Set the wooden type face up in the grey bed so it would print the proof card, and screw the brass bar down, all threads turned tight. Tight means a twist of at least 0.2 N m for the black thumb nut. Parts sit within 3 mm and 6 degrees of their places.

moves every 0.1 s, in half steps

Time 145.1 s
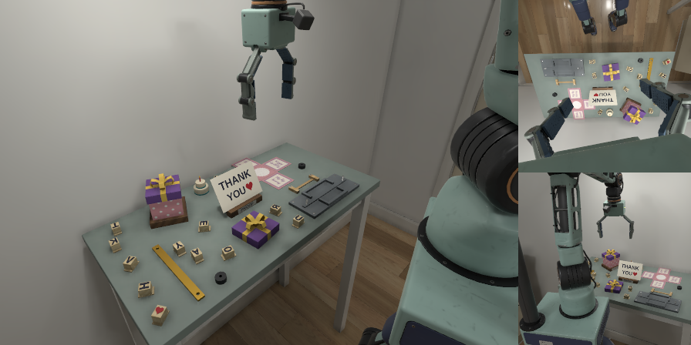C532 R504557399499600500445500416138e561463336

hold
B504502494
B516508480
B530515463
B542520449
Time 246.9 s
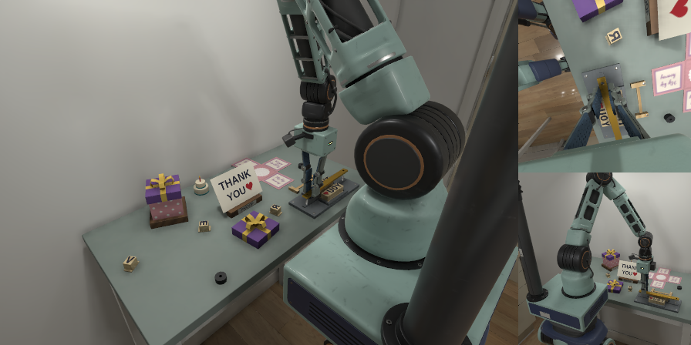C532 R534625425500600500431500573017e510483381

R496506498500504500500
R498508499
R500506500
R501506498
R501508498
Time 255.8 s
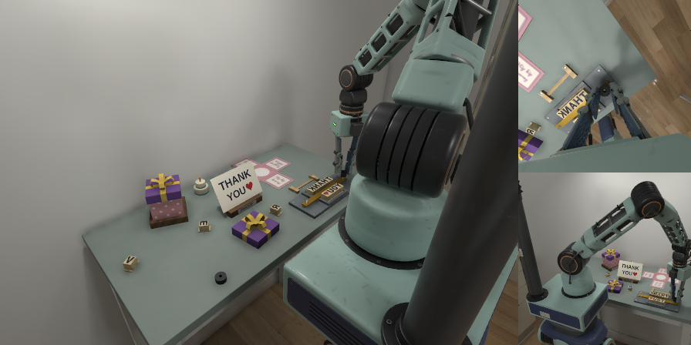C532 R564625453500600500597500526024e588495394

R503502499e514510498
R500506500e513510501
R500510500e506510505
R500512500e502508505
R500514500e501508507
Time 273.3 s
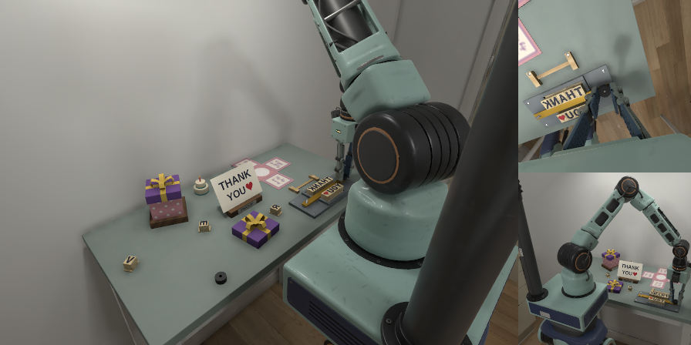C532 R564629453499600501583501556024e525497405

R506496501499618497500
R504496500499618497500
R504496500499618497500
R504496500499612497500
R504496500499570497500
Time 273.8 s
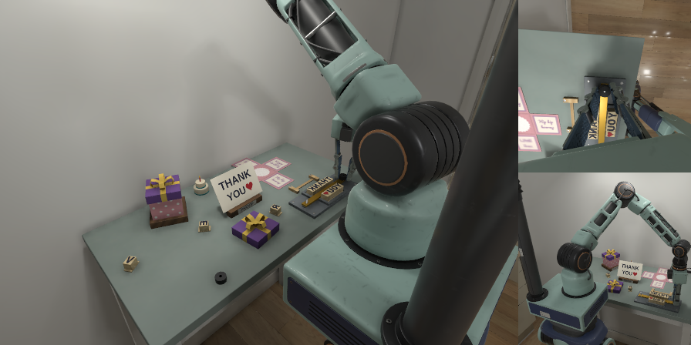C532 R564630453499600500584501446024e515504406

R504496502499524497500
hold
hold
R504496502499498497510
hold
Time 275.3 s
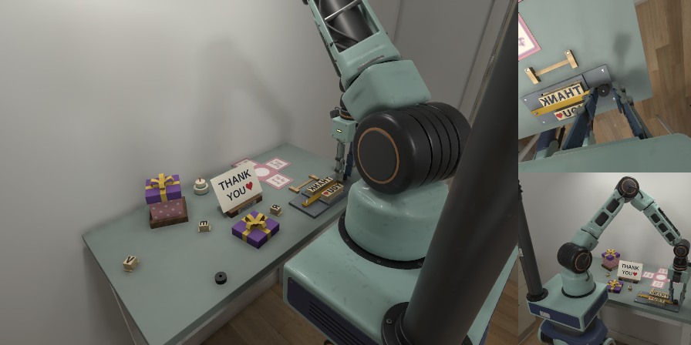C532 R564629453500600500580500560034e525497405

R501500498500384500500
R500500500500382500500
R498500499499382502500
R500500500499384502500
R500500500499384502500
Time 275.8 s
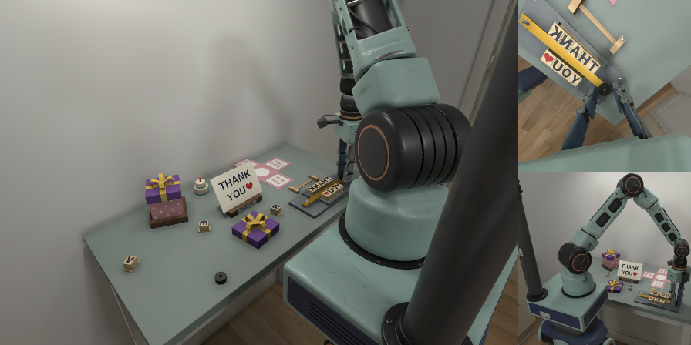C532 R565629453500600500471500596034e537492404

R501500498499384502500
R500500500499384502500
R500500500499384502500
R498500499499382502500
R500500500499384502500
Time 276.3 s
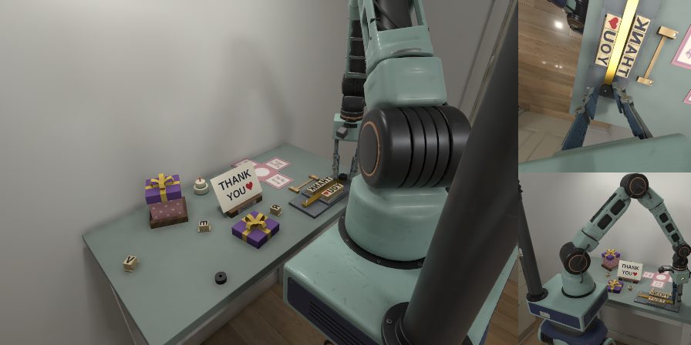C532 R564629453500600500401500517034e549489402

R500500500499384502500
R500500500499384502500
R500500500500384500500
R500500500500384500500
R498502499499384502500
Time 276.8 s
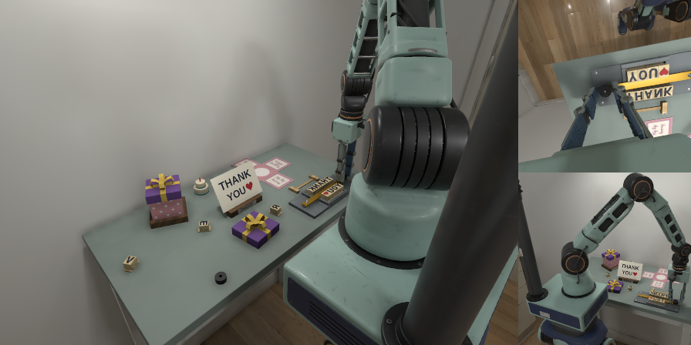C532 R565629453501600500441500419034e560489401

R498502499499384502500
R500500500499384502500
R500500500499384502500
R500500500499394502466
R500500500499434502500
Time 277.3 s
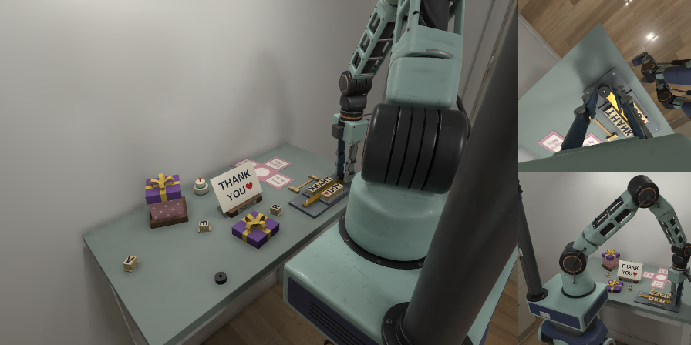C532 R565629453500600500538500408031e572491399

R500500500502476501500
hold
hold
hold
R499500497500508500500
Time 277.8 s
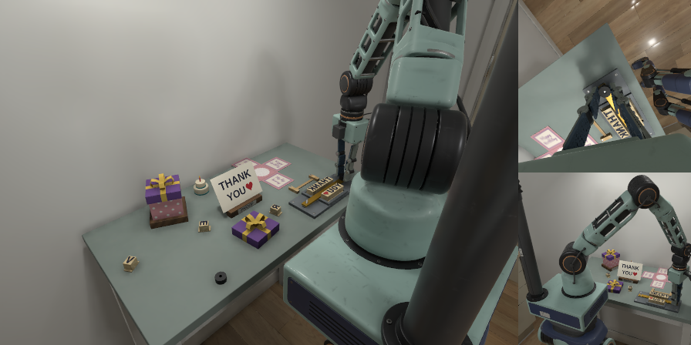C532 R565629453500600501542500409024e573491399

R499500497500548500500
R499500497498592499500
R499500497498612499500
R501500498498614499500
R500500500498614499500
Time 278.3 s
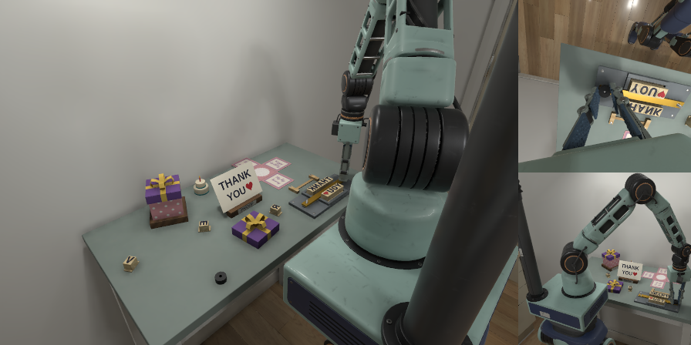C532 R565629453500600500457500410024e565489400

R500500500499616497500
R500500500499614497500
R502500501499614497500
R502500501501614498500
R502500501501614498500
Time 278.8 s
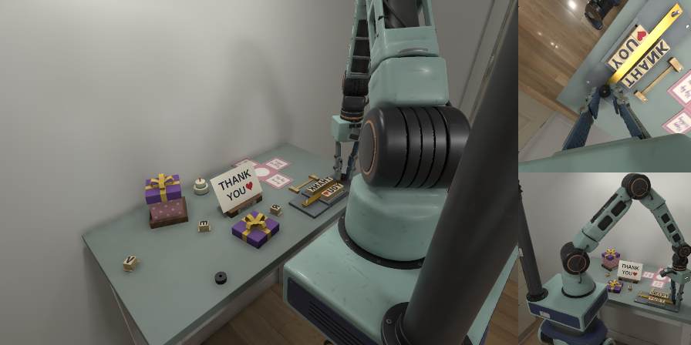C532 R564629452499600500400499497024e554489402

R504500502499614497500
R504500502499614497500
R504500502500612496500
R505500503500614496500
R506500501500614496500
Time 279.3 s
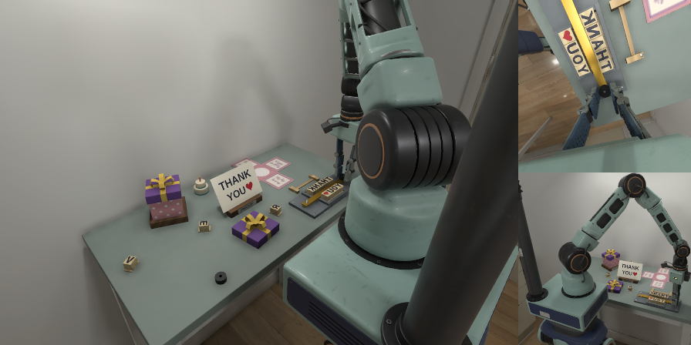C532 R564629453499600500441499581024e543491403

R506500501500614496500
R506500501500612496500
R506498501500614496500
R506498501499614497500
R507498499499614497500
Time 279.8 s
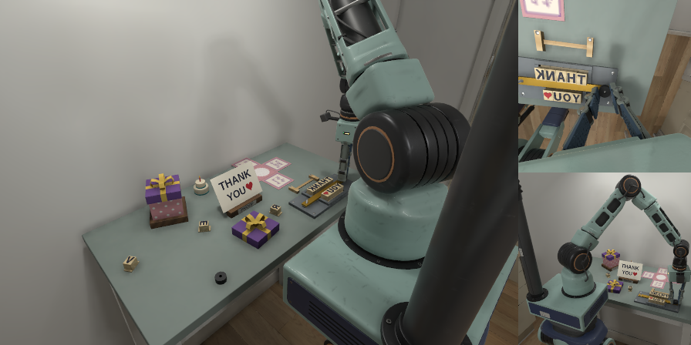C532 R564630453499600500553500585024e531495405

R507498499499614497500
R507498499499614497500
R507498499499614497500
R507498499499612497500
R505498498499600497500
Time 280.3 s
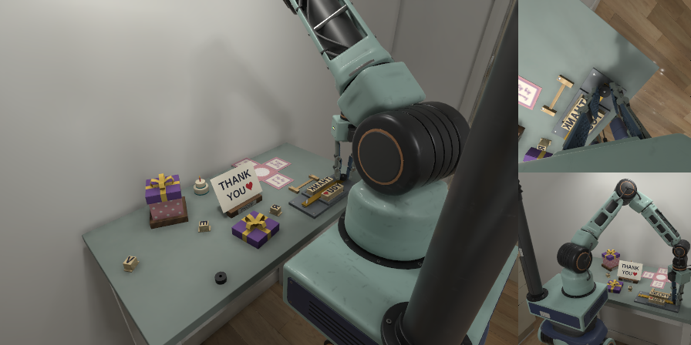C532 R564630453499600501600501496024e520501406

R504498500499588497500
R504498500499574497500
R504498500499562497500
R504498497499550497500
R504498497498540499500
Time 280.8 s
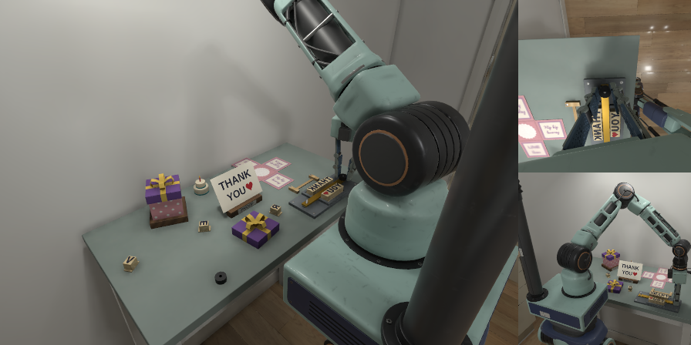C532 R564630453500600500583500444025e513506406

R503498499500522500500
R503498499500508500500
hold
hold
R501498498501518498500
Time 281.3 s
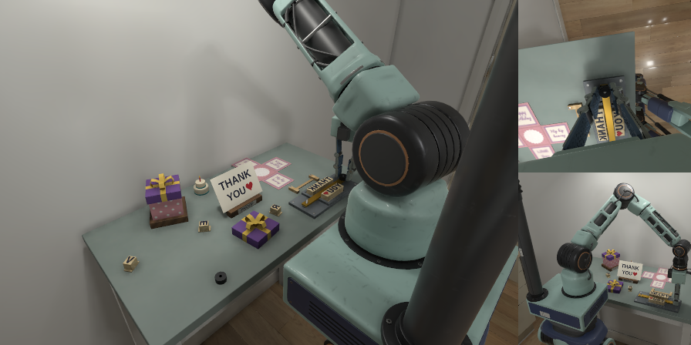C532 R564630453499600500576501436024e513506406

R501498498501532498500e470528499
R501498498498524499500
R501498498498510499500e484518501
hold
hold
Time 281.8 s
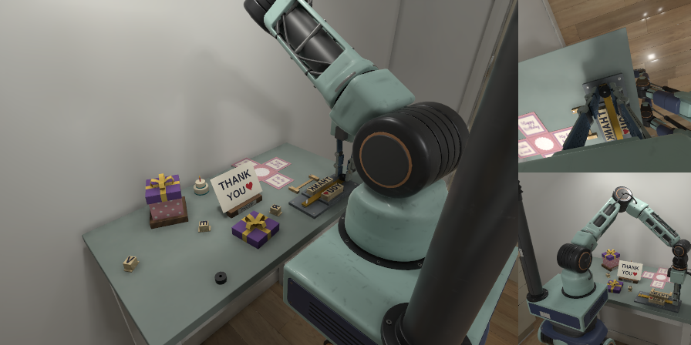C532 R564630453500600500566500425024e508511407

hold
hold
R503498499500502500510
hold
hold
hold
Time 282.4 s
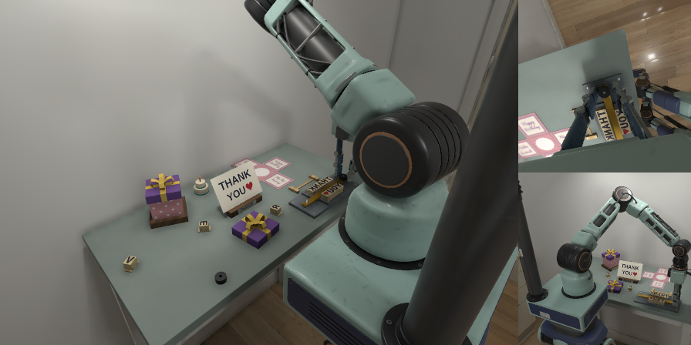C532 R565629453500600500566500425035e509511407

R497490501
R497470501e483498490
R491462491500490500500e475492482
R479470479500470500500e480476473
R464474463500448500500
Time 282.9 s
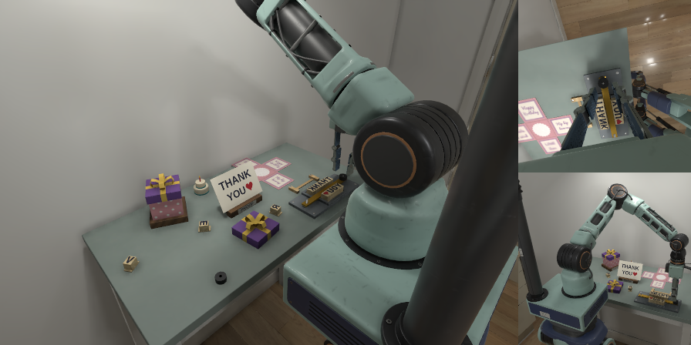C532 R562622450500600500576500436035e505508403

R450474448500426500500
R438472435498410499500
R430470427498400499500
R427474426497396501500
R427478424497394501500
